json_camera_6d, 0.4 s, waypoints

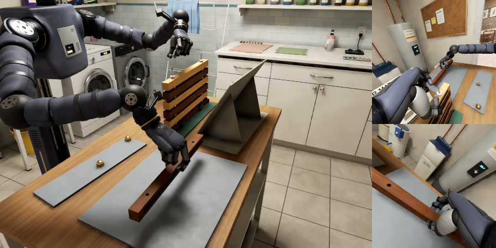R -36 117 760, 1 89 46, 92 18 -36, 22, tips 15 29 124, 23 66 125, 6 66 125, -10 42 56, -21 38 54. L -54 -255 1033, -31 95 3, -42 -17 89, 19, tips 17 -23 107, 17 -71 108, 6 -44 74, -10 -40 66, -22 -39 59. Base. Camera 550, -1 -89 -46
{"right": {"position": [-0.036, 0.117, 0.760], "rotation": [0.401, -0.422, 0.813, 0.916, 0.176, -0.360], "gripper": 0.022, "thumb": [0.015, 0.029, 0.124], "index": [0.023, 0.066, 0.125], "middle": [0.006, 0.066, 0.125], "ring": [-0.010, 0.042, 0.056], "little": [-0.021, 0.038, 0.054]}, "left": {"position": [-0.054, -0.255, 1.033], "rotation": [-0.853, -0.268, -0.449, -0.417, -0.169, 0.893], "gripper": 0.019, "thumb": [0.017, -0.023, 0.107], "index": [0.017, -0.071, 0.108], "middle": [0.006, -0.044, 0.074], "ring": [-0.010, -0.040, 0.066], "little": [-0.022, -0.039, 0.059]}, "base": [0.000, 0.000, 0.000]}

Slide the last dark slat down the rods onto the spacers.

{"right": {"position": [-0.051, 0.057, 0.762], "rotation": [-0.057, -0.461, 0.886, 0.998, -0.036, 0.046], "gripper": 0.007, "thumb": [0.019, 0.064, 0.108], "index": [0.021, 0.047, 0.119], "middle": [0.005, 0.048, 0.117], "ring": [-0.011, 0.043, 0.056], "little": [-0.020, 0.038, 0.054]}, "left": {"position": [-0.054, -0.255, 1.033], "rotation": [-0.853, -0.267, -0.449, -0.417, -0.169, 0.893], "gripper": 0.019, "thumb": [0.017, -0.023, 0.107], "index": [0.017, -0.071, 0.108], "middle": [0.006, -0.044, 0.074], "ring": [-0.010, -0.040, 0.065], "little": [-0.021, -0.039, 0.059]}, "base": [0.000, 0.000, 0.000]}
